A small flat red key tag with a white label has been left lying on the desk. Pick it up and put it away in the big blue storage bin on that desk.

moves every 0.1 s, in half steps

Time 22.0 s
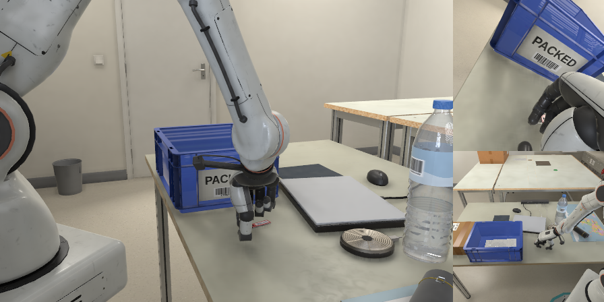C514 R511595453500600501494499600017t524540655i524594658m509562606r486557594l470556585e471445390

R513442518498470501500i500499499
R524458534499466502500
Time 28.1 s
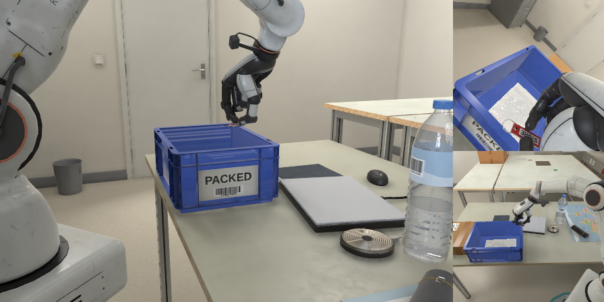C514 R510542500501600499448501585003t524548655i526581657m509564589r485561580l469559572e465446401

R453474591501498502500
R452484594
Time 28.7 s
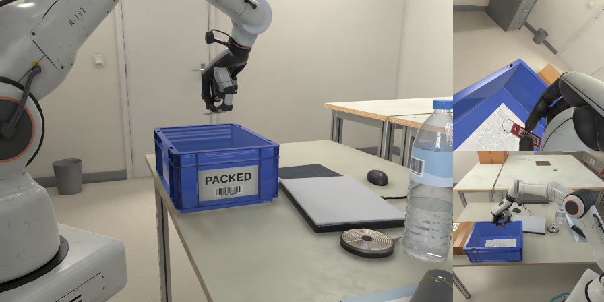C514 R495540532500600498447502585003t524548655i526581657m509564589r485561580l469559572e464458419

R459536584
R464558573504498499500
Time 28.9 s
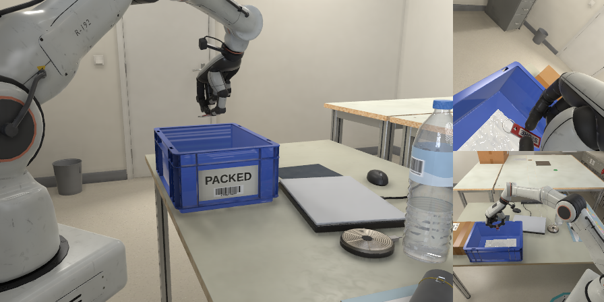C514 R491544541500600498447502585003t524548655i526581657m509564589r485561580l469559572e463464425

R476584554
R486600533
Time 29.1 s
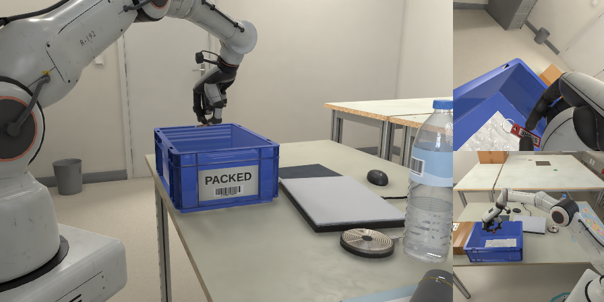C514 R488554546500600498446502584003t524548655i526581657m509564589r485561580l469559572e464471431

R496606513
R499608502
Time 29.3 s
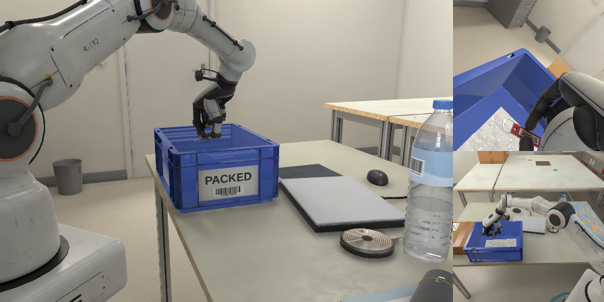C514 R488566548500600499446501584003t524548655i526581657m509564589r485561580l469559572e464476433

R501608496
R503602497t502510496i501490495
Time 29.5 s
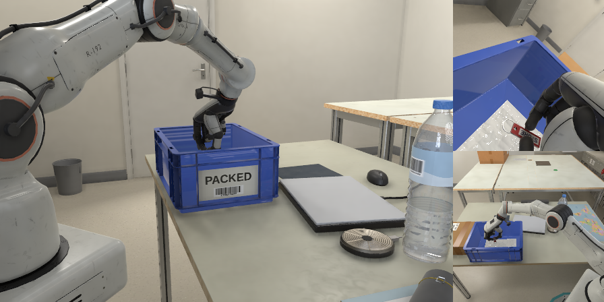C514 R488577547500600499446501584003t524548655i526581657m509564589r485561580l469559572e465479435

R504594495
R504582495
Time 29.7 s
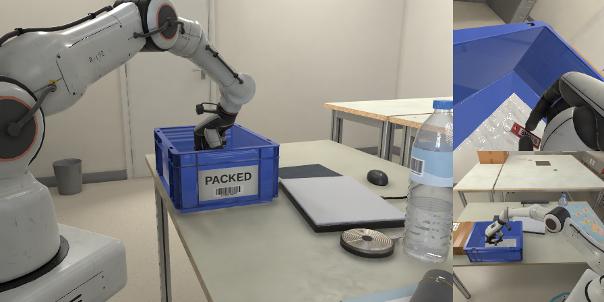C514 R488587547500600499446501584003t525548656i526581657m509564589r485561580l469559572e466484437

R501564496
R501552496
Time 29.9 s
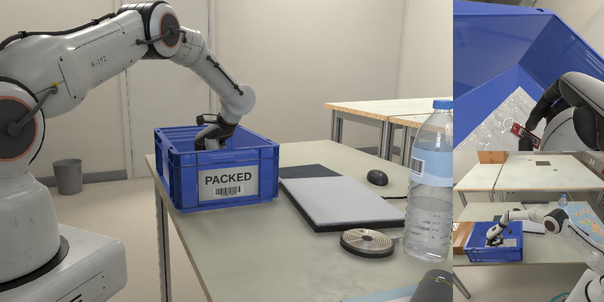C514 R488594547500600499446501584003t525548656i526581657m509564589r485561580l469559572e467487438

R501536498
R501524498
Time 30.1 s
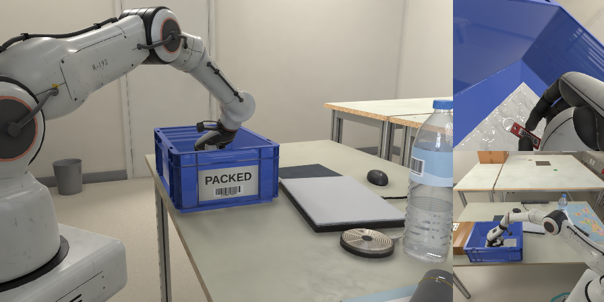C514 R488597547500600499446500584003t525548656i526581657m509564589r485561580l469559572e467489439

R501508498
hold
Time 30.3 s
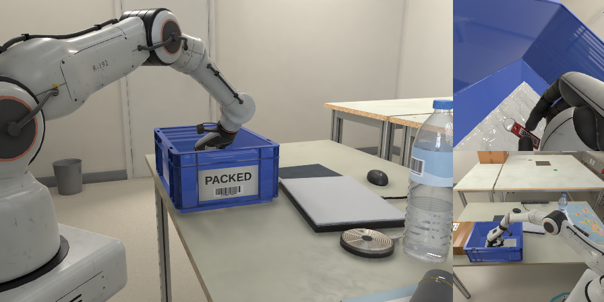C514 R488598547500600500446500584003t525548656i526581657m509564589r485561580l469559572e467490439

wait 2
Rt501508496i501493496
Rt500503499i500498499
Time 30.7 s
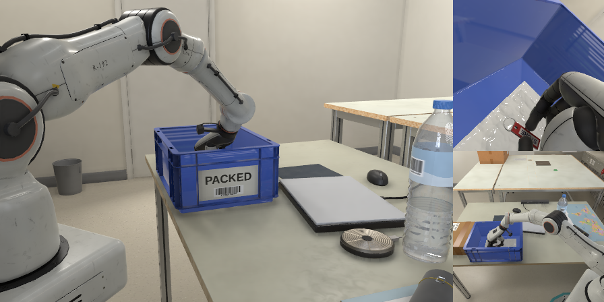C514 R488598547500600500446500584003t525548656i526581657m509564589r485561580l469559572e467490439

Rt500499500i500501500
Rt500498500
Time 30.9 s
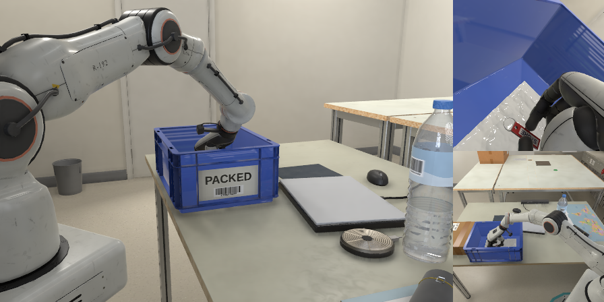C514 R488598547500600500446500584003t525548656i526581657m509564589r485561580l469559572e467490439

Rt500497500i500502500
Rt500496500i499505500m500499502r500499502l500499502
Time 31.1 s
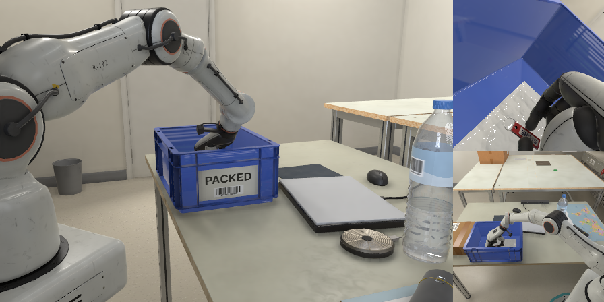C514 R488598547500600500446500584005t525546656i526582657m509564589r485561580l469559572e467490439

R501498498t500493500i499510500m500499508r500500505l500500504
Rt499496499m500499508r500498505l500499505
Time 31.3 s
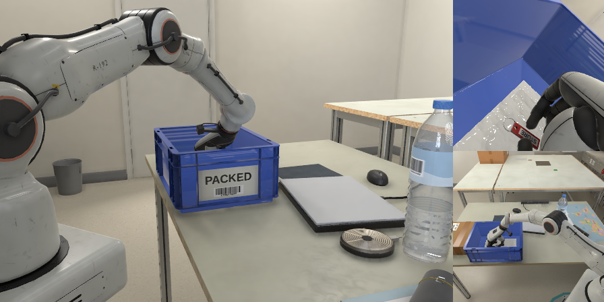C514 R488598547500600500446500584010t525544656i525587657m509563592r485560582l468559574e467490439

Rm500500509r500497509l501497508
Rm500500508r500498507
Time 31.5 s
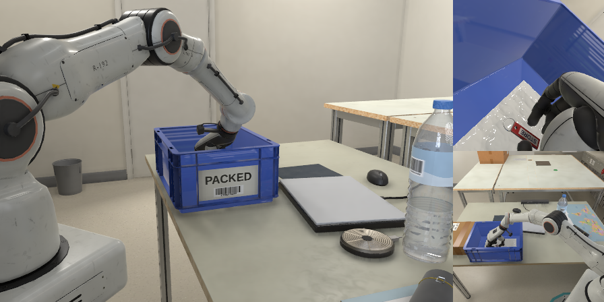C514 R488598547500600500446500584015t525541655i525592657m509563598r486558586l469558578e467490439

Rm500499507r500499507l501499503
Rm500500503r500500503l501500502
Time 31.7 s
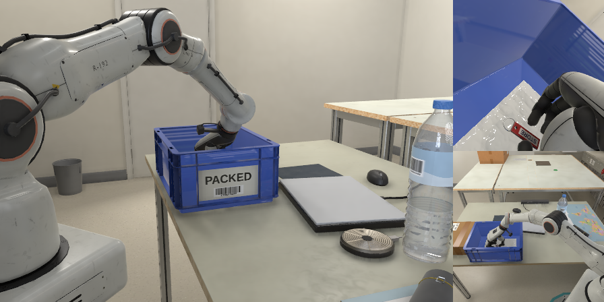C514 R488598547500600500446500584015t524541655i525592657m509562603r486558591l469556582e467490439

R501496498m500499502r500500503l501500502
R501482498
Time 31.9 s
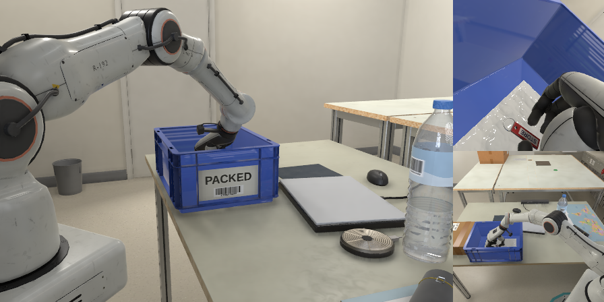C514 R488598547500600500446500584015t524541655i525592657m509562604r486557593l469556583e467490439

R501464498r500500501l501499502
R499446498
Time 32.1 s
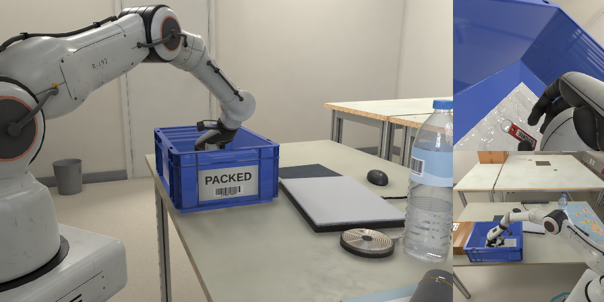C514 R488595547500600500446500584014t524541655i525592657m509561605r486558594l470556584e467488438

R499434498
R499418498
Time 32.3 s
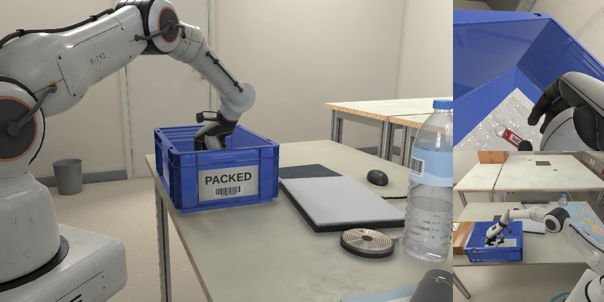C514 R488588547500600500446500584014t524541655i525592657m509561605r486557594l470555585e466484437

R501406498
R499398498
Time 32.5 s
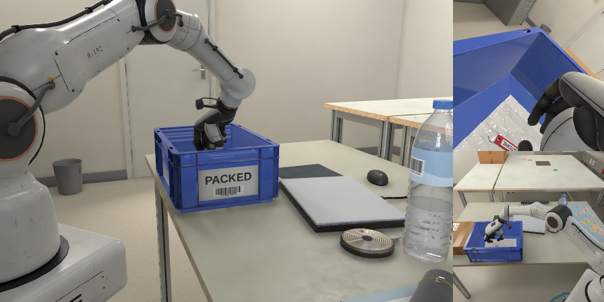C514 R488578547501600501446500584014t524541655i525592657m509561605r486557594l470555585e465479435

R499396498
R499394496
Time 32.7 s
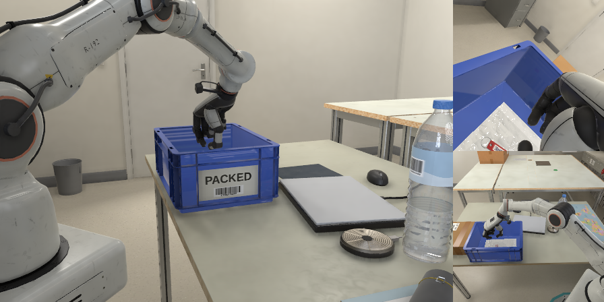C514 R488567547501600501446500584014t524541655i525592657m509561605r486557594l470555585e464475433

R497396489
R491402473
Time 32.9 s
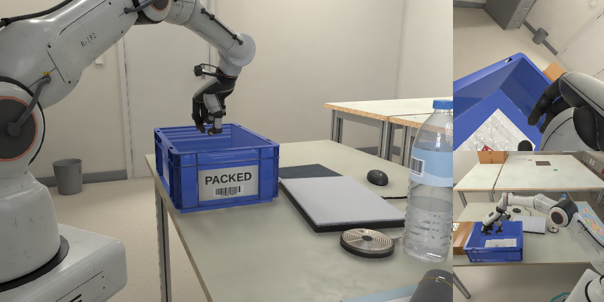C514 R488556546501600501446500584014t524541655i525592657m509561605r486557594l470555585e463471431

R486410456
R483428443
